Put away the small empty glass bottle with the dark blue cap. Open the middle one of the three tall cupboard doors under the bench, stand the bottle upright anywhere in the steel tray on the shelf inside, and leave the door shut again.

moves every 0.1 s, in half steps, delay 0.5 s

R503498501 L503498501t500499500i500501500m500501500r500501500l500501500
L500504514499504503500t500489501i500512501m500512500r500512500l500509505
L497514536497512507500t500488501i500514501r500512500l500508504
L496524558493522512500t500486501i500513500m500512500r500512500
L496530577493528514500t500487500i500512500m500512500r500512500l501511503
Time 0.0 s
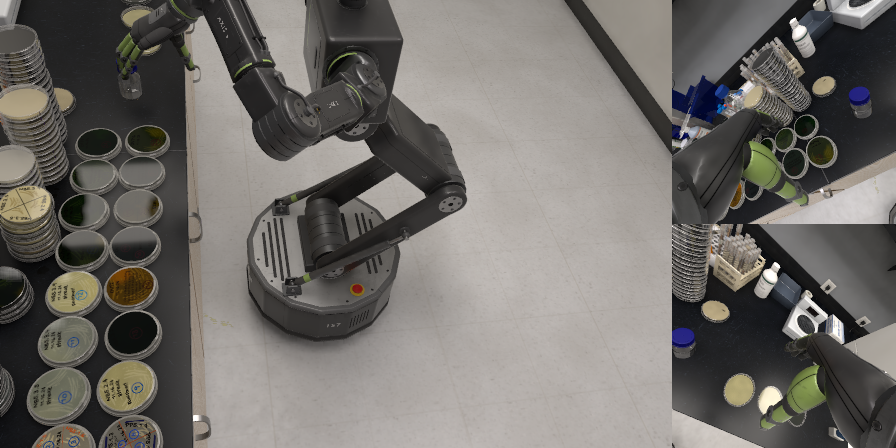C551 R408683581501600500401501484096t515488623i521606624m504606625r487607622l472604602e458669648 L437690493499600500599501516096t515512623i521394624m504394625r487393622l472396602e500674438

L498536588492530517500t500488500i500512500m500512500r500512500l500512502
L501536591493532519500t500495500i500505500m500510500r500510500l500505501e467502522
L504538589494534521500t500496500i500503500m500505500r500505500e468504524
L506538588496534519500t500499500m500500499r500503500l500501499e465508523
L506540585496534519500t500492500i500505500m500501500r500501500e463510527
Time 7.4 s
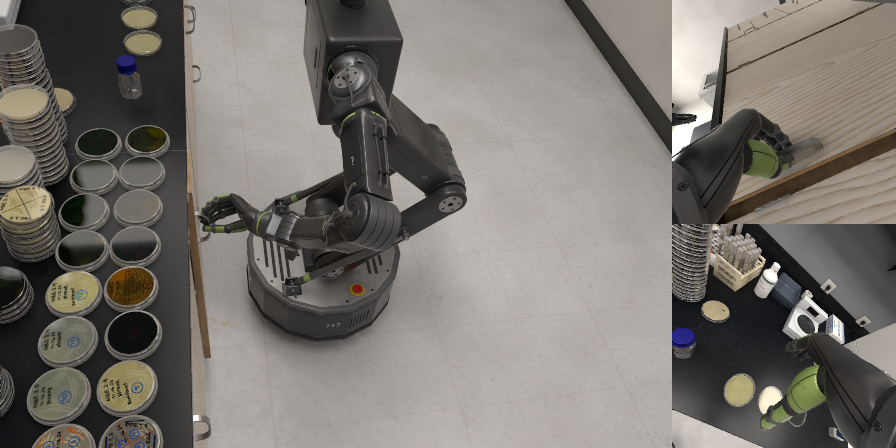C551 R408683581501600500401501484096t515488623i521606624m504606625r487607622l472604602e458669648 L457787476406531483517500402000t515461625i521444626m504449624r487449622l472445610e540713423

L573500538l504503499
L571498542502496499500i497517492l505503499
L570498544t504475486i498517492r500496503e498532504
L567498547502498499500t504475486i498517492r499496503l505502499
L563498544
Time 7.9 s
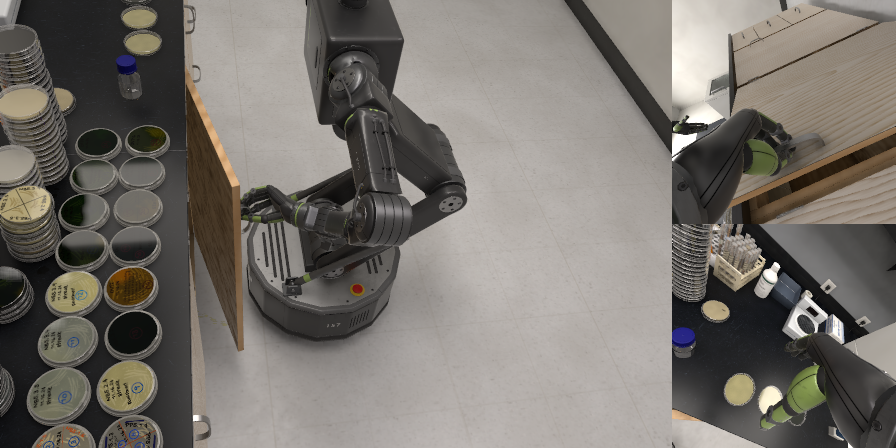C551 R408683581501600500401501484096t515488623i521606624m504606625r487607622l472604602e458669648 L478787484407530481520500402000t516453622i524447625m504453622r489455618l471446609e545712424

L548498535500498500500l504501499
L532498527i503519491l503501499
L517498515l502501499
L508498504502500499500l502500500
Li503520491
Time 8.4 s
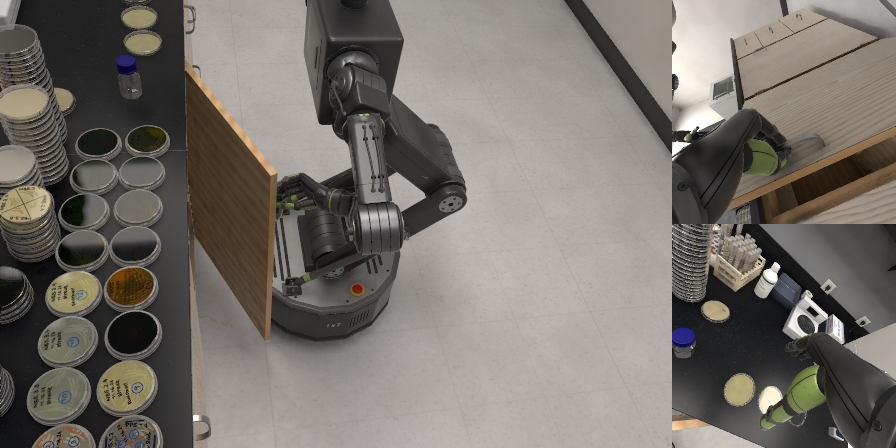C551 R408683581501600500401501484096t515488623i521606624m504606625r487607622l472604602e458669648 L496787495407531478523500403000t514452622i517445625m504453623r488454619l472446609e544719425

Ll501500500
Lt503481490i502517493
Lt501494497i500505498m500501499r500499500
Lt500501500i498499500m500499500l500499500
Lt500503500i498497500m500497500r500497500l499497500
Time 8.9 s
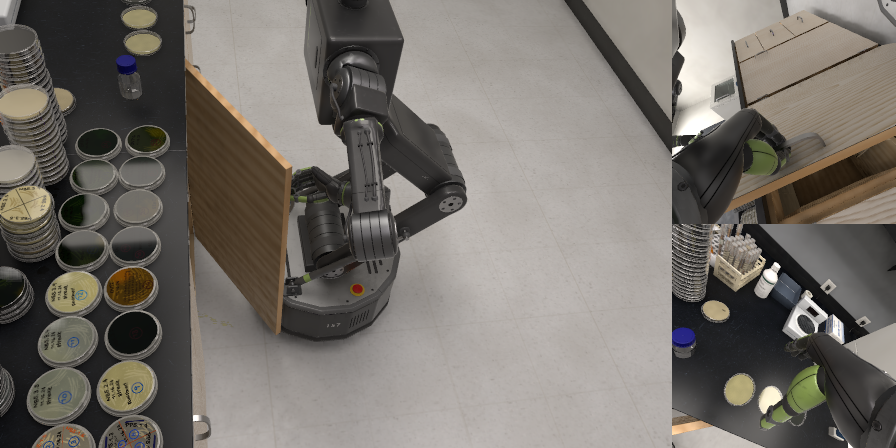C551 R408683581501600500401501484096t515488623i521606624m504606625r487607622l472604602e458669648 L502787500408531477524500403000t514452622i517444625m504453623r488453620l472445609e543727426

Lt499505500i499496499m500495500r500496500l500496500
Lt499520502i500488499m500484502r499481501l501485500
Lt499533503i500476500m499472503r499461500l501479501
Lt500541503i501472502m500463503r500462501l501469499
Lt500536500i501478500m500472501r501477501l499478498
Lt500518499i503488499m500482499r501489500l501485496
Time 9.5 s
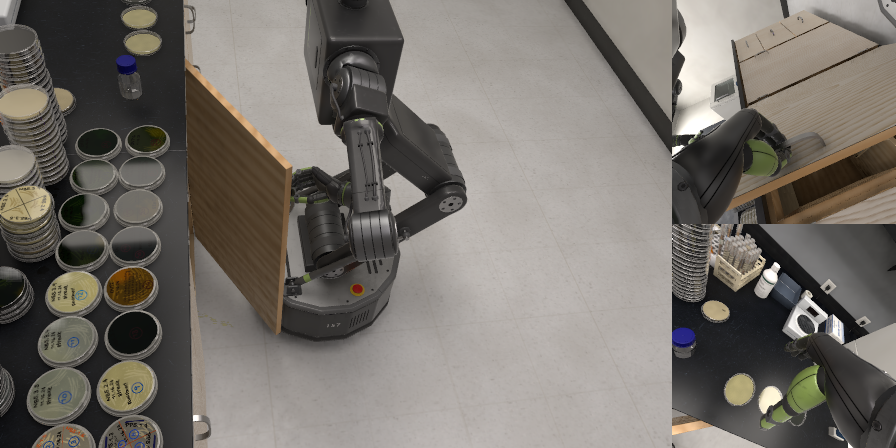C551 R408683581501600500401501484096t515488623i521606624m504606625r487607622l472604602e458669648 L502787500408531477524500403000t516453621i517440625m504451622r488450620l471443609e543726426

Lm500493499
Li502498500
hold
hold
hold
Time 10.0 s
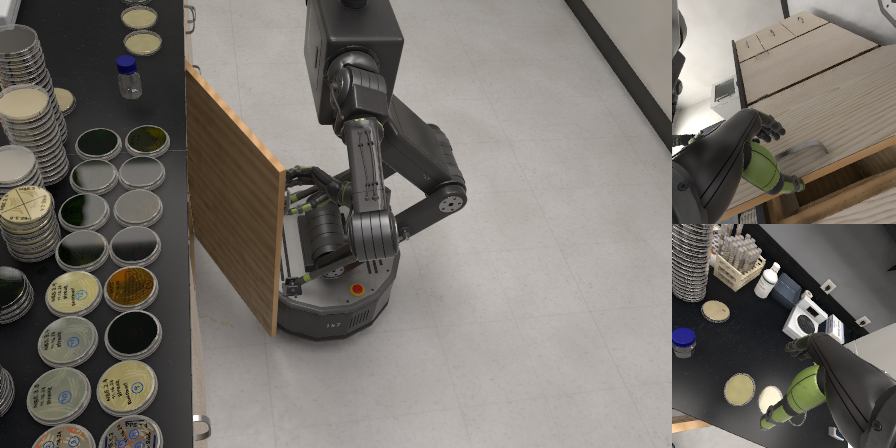C551 R408683581501600500401501484096t515488623i521606624m504606625r487607622l472604602e458669648 L502787500408531477524500403076t515500625i518408626m504410626r487408622l471409609e543726426

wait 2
L507496503
L512494504
L518492505
L522490507e512500499
L527488508e517500501
L535486506e519496499
L537484487503500501500
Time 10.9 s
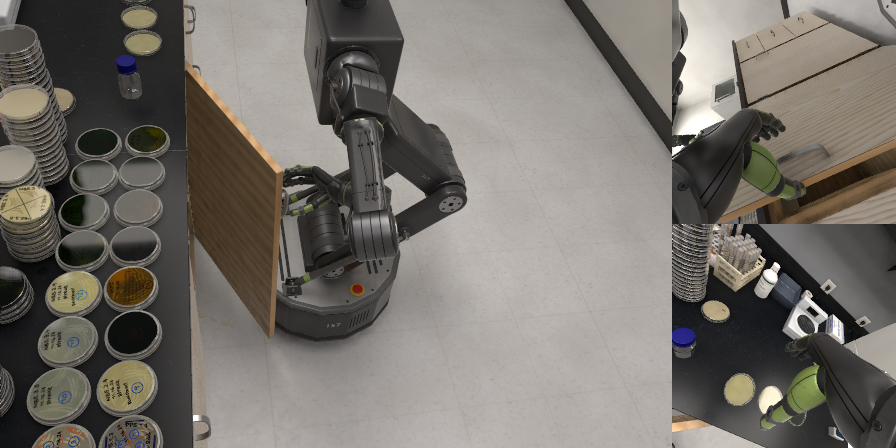C551 R408683581501600500401501484096t515488623i521606624m504606625r487607622l472604602e458669648 L503787500408531477524500403082t515502624i521405625m504405625r488404621l473406607e543726426

L535482467509498503500
L529472447519498507500
L523460437527496508500
L511454437533496509500
L499452441536496510500
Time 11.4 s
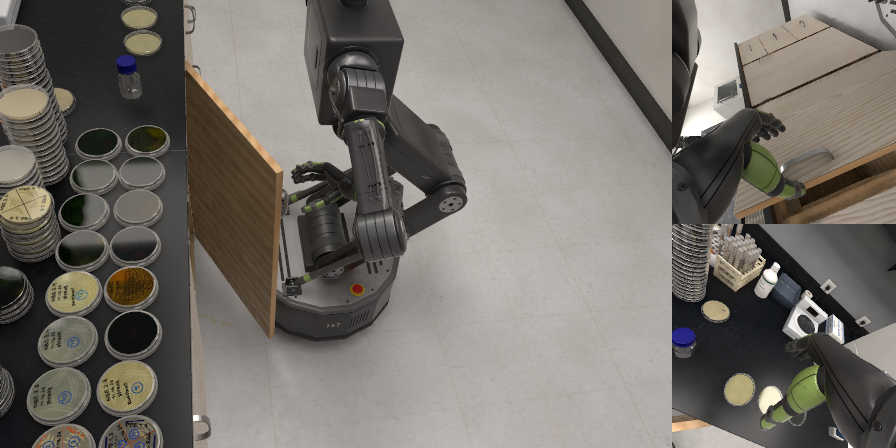C551 R408683581501600500401501484096t515488623i521606624m504606625r487607622l472604602e458669648 L511784501408531477524501403082t515502624i521405625m504405625r488404621l473406607e546726427

L488450446536496510500
L481450450537496512500
L474450455537496512500
L469450458537496509500
L464450461537496509500
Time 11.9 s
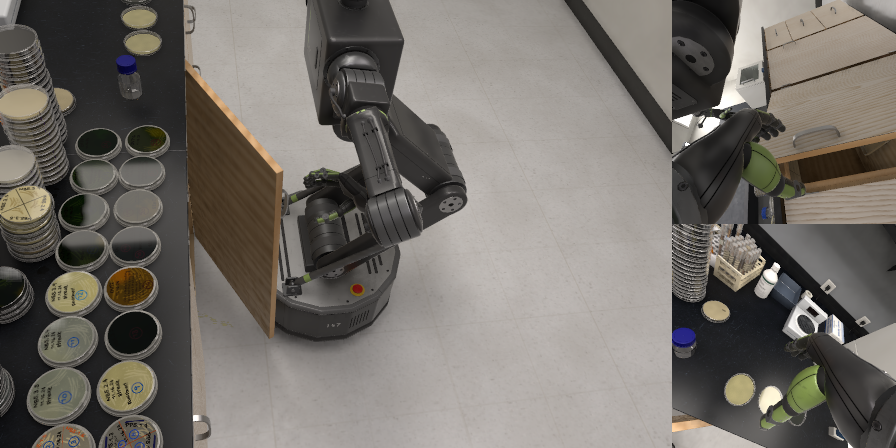C551 R408682581501600500401501484096t515488623i521606624m504606625r487607622l472604602e458669648 L517775487406530482525524406082t515502624i521405625m504405625r488404621l473406607e550710424

L460448465537496509500
L452448467537496509500
L445446472536496507500
L438446476536498507500
L432444481537498509500
